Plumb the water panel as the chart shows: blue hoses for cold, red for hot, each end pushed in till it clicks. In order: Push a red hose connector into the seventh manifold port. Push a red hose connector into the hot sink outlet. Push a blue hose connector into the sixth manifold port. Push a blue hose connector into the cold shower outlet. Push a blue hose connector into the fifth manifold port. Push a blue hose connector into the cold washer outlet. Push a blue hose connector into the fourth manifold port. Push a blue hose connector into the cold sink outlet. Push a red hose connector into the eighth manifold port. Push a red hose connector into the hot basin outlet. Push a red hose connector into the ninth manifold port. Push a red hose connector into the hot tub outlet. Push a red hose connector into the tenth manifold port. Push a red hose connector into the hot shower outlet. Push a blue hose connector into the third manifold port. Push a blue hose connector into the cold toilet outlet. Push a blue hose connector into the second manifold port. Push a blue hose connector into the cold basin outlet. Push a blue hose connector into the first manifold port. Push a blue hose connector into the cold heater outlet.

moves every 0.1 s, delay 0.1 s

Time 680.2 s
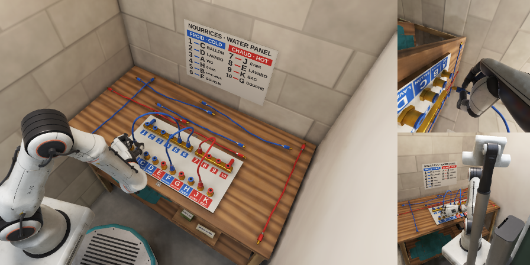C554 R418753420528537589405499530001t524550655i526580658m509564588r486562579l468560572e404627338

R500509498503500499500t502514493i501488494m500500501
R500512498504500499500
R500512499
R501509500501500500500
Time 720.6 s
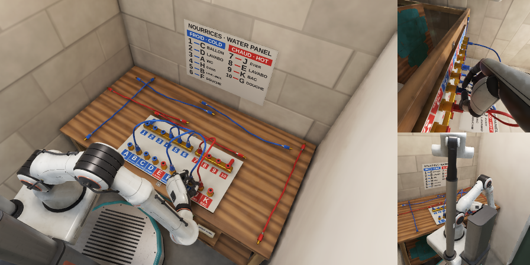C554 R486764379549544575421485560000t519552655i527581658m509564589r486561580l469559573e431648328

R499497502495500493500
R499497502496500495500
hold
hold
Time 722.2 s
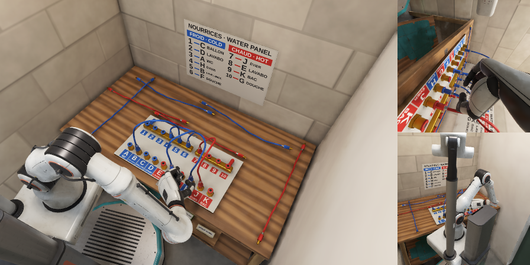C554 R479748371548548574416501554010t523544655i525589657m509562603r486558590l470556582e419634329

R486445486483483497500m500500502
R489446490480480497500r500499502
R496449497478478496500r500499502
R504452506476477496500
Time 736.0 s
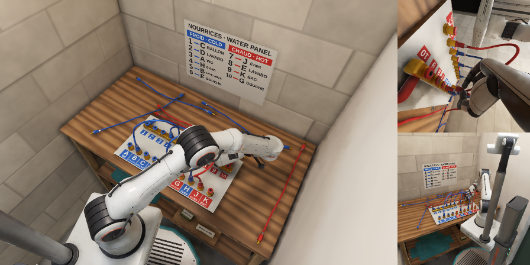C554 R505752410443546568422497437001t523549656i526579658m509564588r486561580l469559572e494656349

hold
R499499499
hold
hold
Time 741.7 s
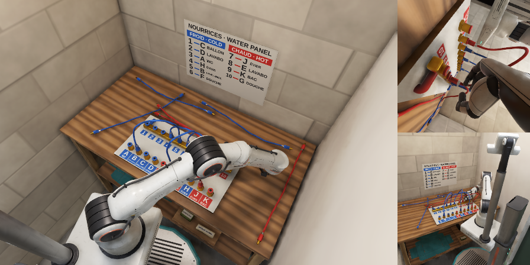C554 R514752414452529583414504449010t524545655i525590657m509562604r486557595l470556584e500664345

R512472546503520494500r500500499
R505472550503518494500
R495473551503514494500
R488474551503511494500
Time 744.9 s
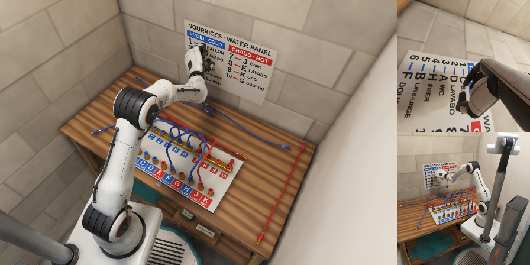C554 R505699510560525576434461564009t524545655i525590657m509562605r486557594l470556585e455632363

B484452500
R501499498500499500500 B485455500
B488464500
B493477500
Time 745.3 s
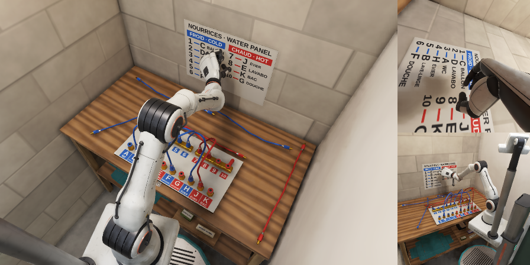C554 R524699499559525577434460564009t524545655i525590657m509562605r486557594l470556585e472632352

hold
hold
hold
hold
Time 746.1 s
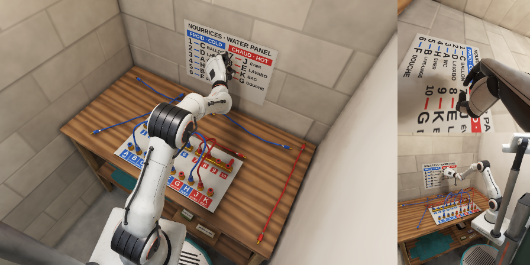C554 R528699496559525577434460564009t524545655i525590657m509562605r486557594l470556585e477632349

R484502505500504507500
R470505509499506512500
R460509512499508518500
R449513513498510522500
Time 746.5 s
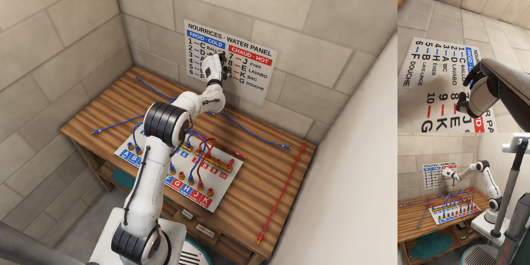C554 R522701498560532573442454567009t524545655i525589657m509562605r486557594l470556585e473632350

R444518511497510524500
R441520507497509523500
R442522504496508522500
R443524501496508522500
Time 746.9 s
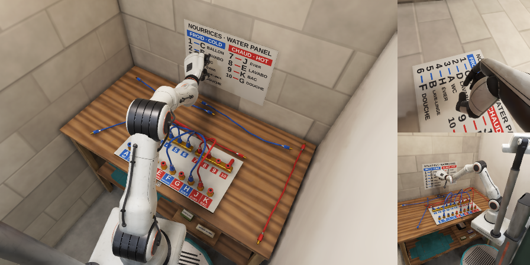C554 R498710502554555563471442576009t524545655i525590657m509562605r486557594l470556585e462631353

R444525499496508522500
R445528497495508523500
R449529495495508523500
R453533492494510524500
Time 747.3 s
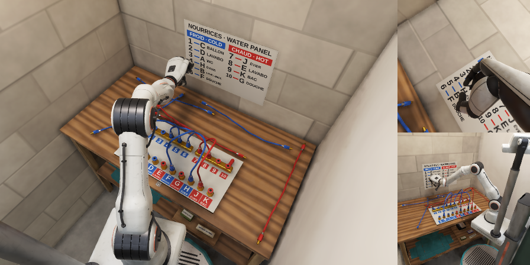C554 R473722502539576553501443582009t524545655i525590657m509562605r486557594l470556585e452632355

R460534491494513523500
R468537489494515524500
R475540488493517525500
R484541487493519525500
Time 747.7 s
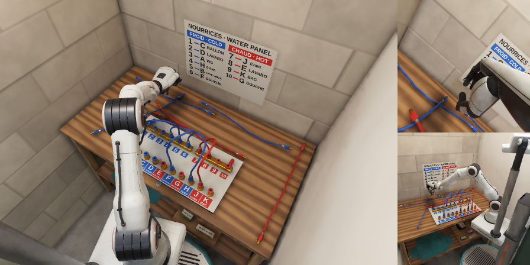C554 R454739497517590540535457583009t524545655i525589657m509562605r486557594l470556585e444635358

R489542487493519523500
R491542488493518521500
R491539491493516518500
R491534494494513514500
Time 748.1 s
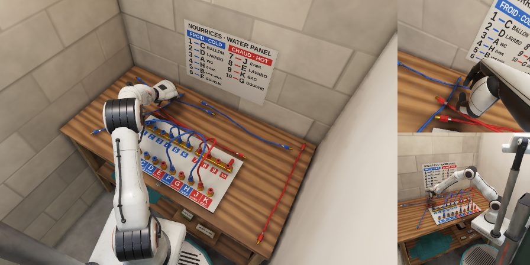C554 R446758492493596529569484571009t524545655i525590657m509562605r486557594l470556585e442642364

R492525498496508509500
R494514501498504504500
R497507502
R499502500500500500500
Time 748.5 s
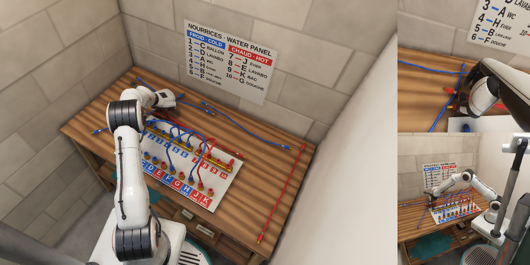C554 R442770491482595524579500561009t524545655i525590657m509562605r486557594l470556585e441649369

hold
hold
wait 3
R502499499
hold
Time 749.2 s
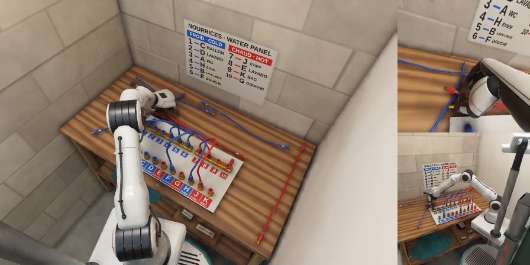C554 R441771491482595524579500561009t524545655i525590657m509562605r486557594l470556585e441649370

hold
hold
R499501501
R497503504
R494507506500501501500
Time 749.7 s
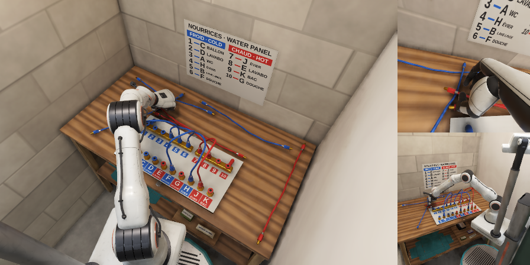C554 R441772492482595524579500561009t524545655i525590657m509562605r486557594l470556585e441650370

R492510508
R493511508
R494510507
R497507504
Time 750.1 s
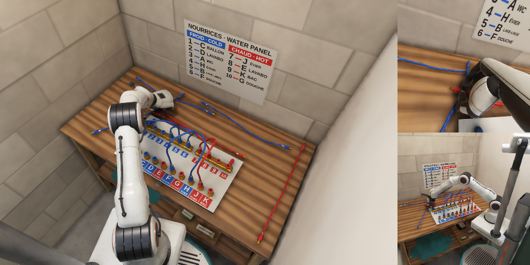C554 R438777496481595524580501560009t524545655i525590657m509562605r486557594l470556585e439655373

R498504502
R500501500
hold
hold
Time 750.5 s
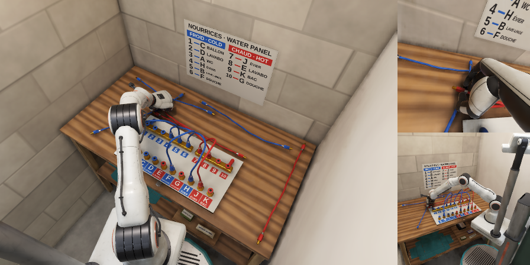C554 R437779497481595524580501560009t524545655i525590657m509562605r486557594l470556585e438658374

R501499499
Rt500502500i500497500
Rt500504500i500495500
R500499498t500504500i501495500
R500500498500500499500t500503500i501495500
R500499499t500503500i501495500
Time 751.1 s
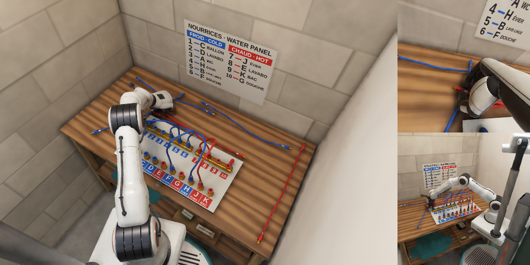C554 R437779497481595524580500560004t524548655i525586657m509562605r486557594l470556585e438658374

Ri500495500
Rt500503500i500494500
Rt501503498i501495497m500500499r500500499l500500499
Rt502512493i503488492m500500496r500500496l500500497
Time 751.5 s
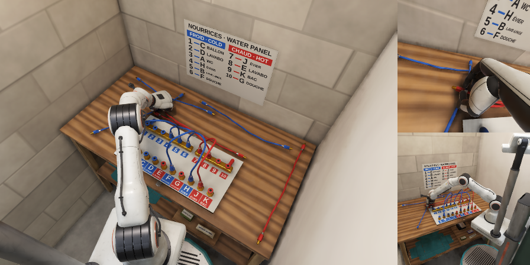C554 R437779497482596524580500560000t524550656i526582658m509562605r486557594l470556585e438659375

Rt503521488i504481487m500500495r500500496l501500496
Rt504524487i504479487m500500495r500500496l501501496
Rt504525486i504478486m500500495r500500496l501501496
Rm500500496r500500496l501501497
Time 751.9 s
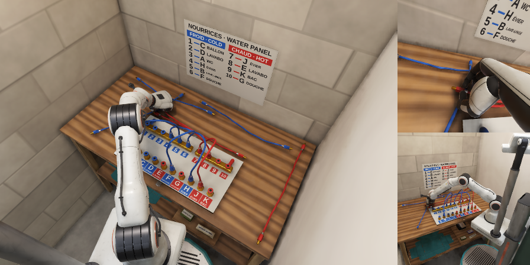C554 R437779497482596524580500560000t524549655i526581657m509562600r486557590l470556581e438659375

Ri505478487m500500496r500501496l500501497
Rm500500496r500501496l500501497
R500497499m500500496r500501496l500501497
R500493499m500500496r499501496l500501497
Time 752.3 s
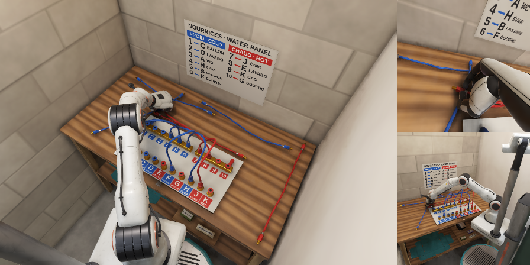C554 R437779497482596524580500560000t524550656i526581657m509562594r486558585l470558576e438659375

R501485498501500500500
R503477497m500502498r499502498l500501498
R504467494501499500500
R505457491502499499500
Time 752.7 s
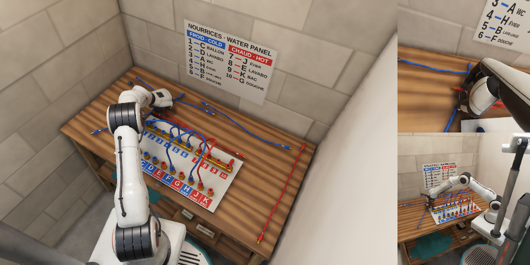C554 R437773496482595525580499560001t524550656i526581657m509562590r486559581l469559573e439655373

R505448487503499499500m500501499r500502499
R504444483503498498500
R501442479503497498500
R498444475502497498500
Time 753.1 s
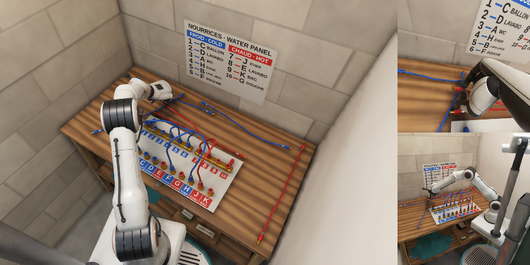C554 R439752492484594529579495562002t524550656i526581657m509564589r486561580l469559572e440640362

R495447471502496497500
R491450467502495496500
R487453462501494496500
R484456458500494496500
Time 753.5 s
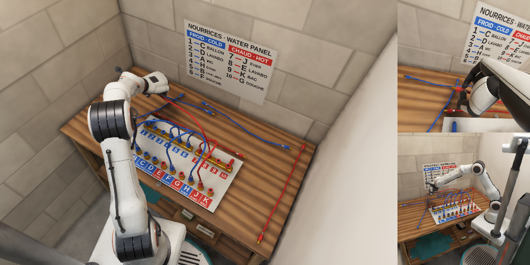C554 R437729480486593533575488565002t524550656i526581657m509564589r486561580l469559572e441624345

R482462455500493494500
R480468453500492493500
R479473450499491492500
R478478446498490491500
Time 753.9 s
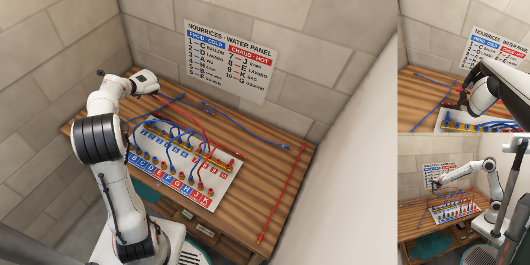C554 R430712461491593534566480572002t524550656i526581657m509564589r486561580l469559572e443614323

R479487445497489489500
R480493443497488487500
R484502443495488484500
R487511443494488481500
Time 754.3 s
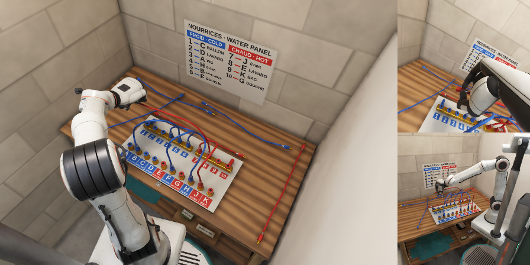C554 R422706437502594533550470581002t524550656i526581657m509564589r486561580l469559572e447609303

R494521448493489478500
R501529451491489474500
R510535459489490472500
R518540466488492471500
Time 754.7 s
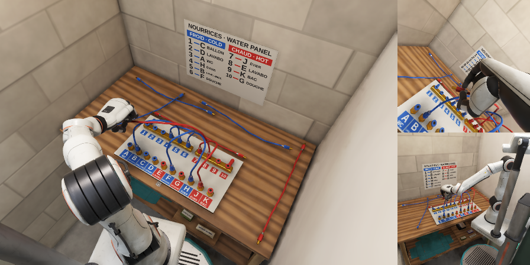C554 R421713414529591529524464590002t524550656i526581657m509564589r486561580l469559572e451609295

R524544473487494470500
R528543481488497471500
R531541487488499474500
R532539492488500476500
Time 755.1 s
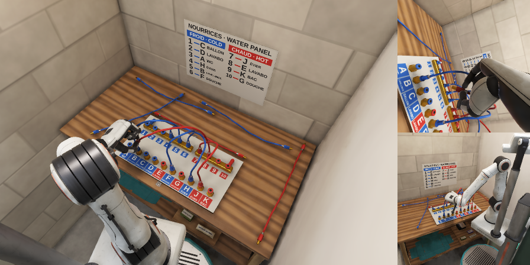C554 R433730402564574520501473596002t524550656i526581657m509564589r486561580l469559572e441610306

R532536495489500479500
R530533498491501483500
R525527498494501488500
R520522499496501492500
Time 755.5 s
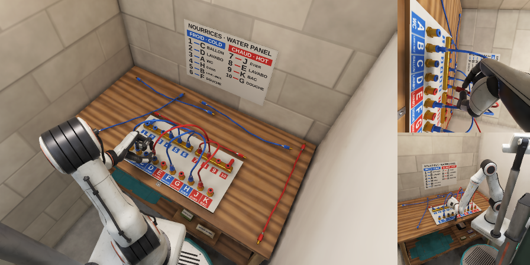C554 R447745399585552509495490599002t524550656i526581657m509564589r486561580l469559572e426618325

R513515500
R508509500500500499500
R504504499
hold
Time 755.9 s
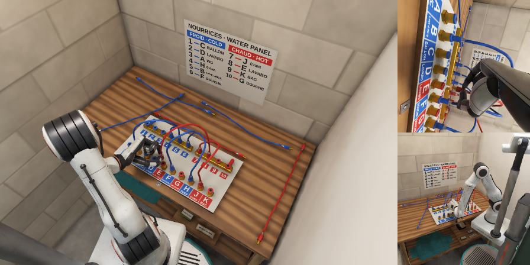C554 R454752399589545507496493600002t524550656i526581657m509564589r486561580l469559572e422623334

hold
R500502499499500500500
R499506498498500500500
R499511498497500500500
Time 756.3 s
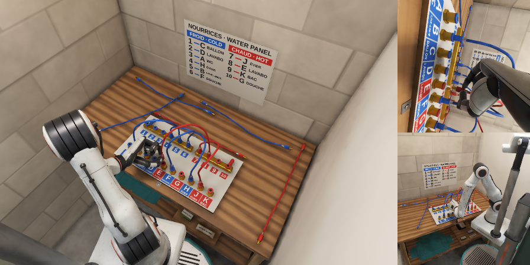C554 R454753399589545507496494600002t524550656i526581657m509564589r486561580l469559572e421624335

R500513497497500501500
R501512498
R501510499
R501507499
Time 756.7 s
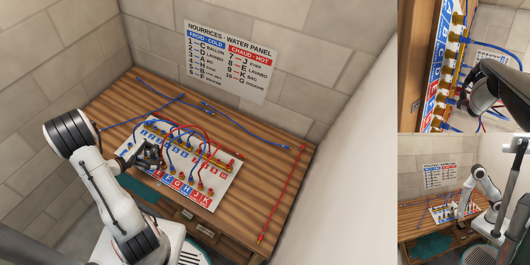C554 R453758398589546505496497600002t524550656i526581657m509564589r486561580l469559572e419626338

R500504499500500500500
hold
hold
hold
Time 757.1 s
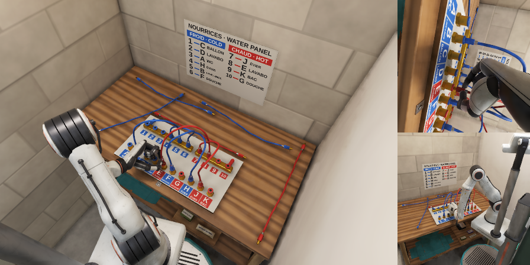C554 R453760398589545505496498600001t524550655i526581657m509564589r486561580l469559572e417628339

R502504498501500501500
R502507498503500501500
R502509498506500500500
R502510498508500500500
